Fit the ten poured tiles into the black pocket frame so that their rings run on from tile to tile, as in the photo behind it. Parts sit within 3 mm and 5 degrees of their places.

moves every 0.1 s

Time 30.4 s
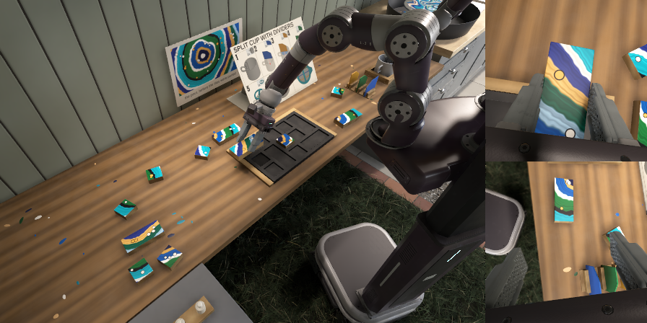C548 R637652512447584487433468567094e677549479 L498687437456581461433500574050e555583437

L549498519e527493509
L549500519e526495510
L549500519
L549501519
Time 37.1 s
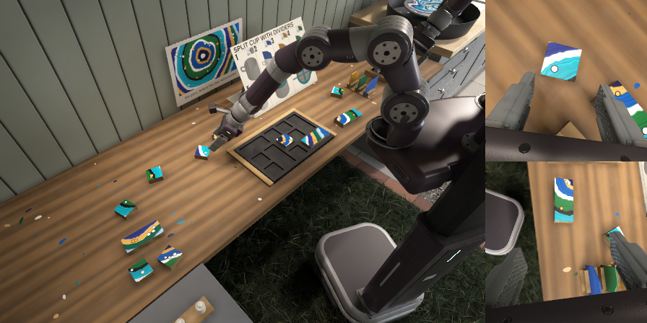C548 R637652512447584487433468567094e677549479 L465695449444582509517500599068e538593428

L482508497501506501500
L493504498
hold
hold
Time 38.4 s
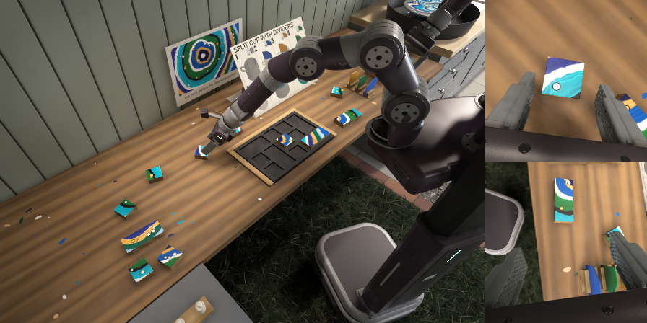C548 R637652512447584487433468567094e677549480 L460697449444582513522500598068e536597427

L494508500499500500500
L488516501
L487518501
L489515501
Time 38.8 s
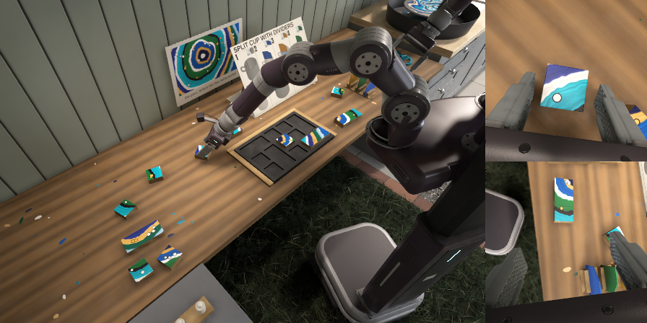C548 R637652512447584487433468567094e677549480 L456702449444582512522501598068e531603428

L494508501
L498503501500500501460
L500499500500500501460
L501497499500500500460
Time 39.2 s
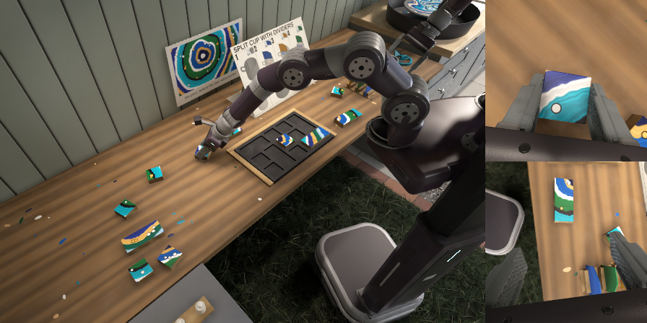C548 R637652512447584487433468567094e677549480 L454706449444582512522501598050e529606428

L501497499500500500490
L501498500500500500490
L501498500500500500490
hold
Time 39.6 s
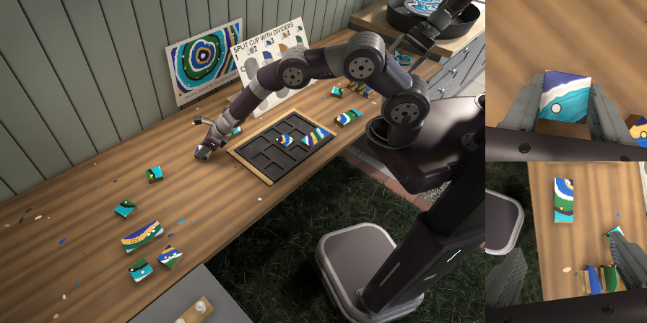C548 R637652512447584487433468567094e677549480 L454706449444582512522501598050e529605429

hold
hold
L501486499
L503473499
L512469495500496500500
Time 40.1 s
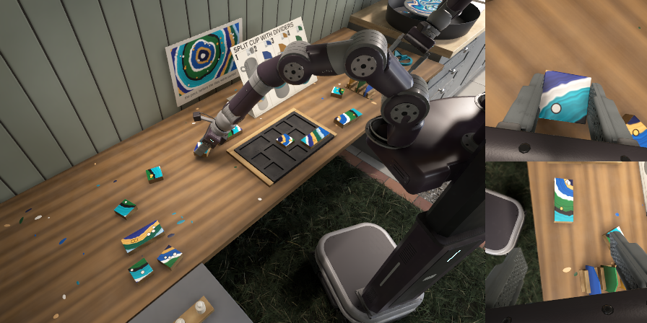C548 R637652512447584487433468567094e677549480 L454701449444582512522501598050e530600428

L523473491500491500500
L534479487500486500500
L542485484500482500500
L546491482500480500500
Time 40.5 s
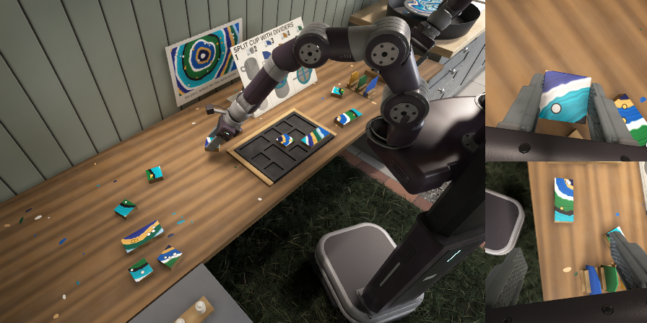C548 R637652512447584487433468567094e677549480 L466691445442581501503500600050e540589429

L547495482500480499500
L546497482500481499500
L546498481500480499500
L547499481500480499500
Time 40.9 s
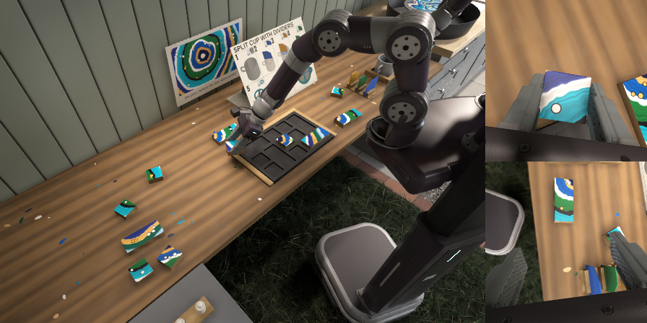C548 R637652512447584487433468567094e677549480 L486689437444582485474500597050e550582430

L548501482500480499500
L548503482500480500500
L546504482500481500500
L543507484500482499500
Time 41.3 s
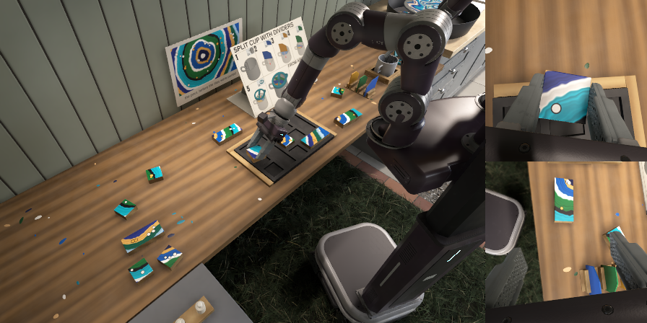C548 R637652512447584487433468567094e677549480 L506690430450582471448499586050e558579432

L539511485500484499500
L530514488500487499500
L520516492500491499500
L511514496
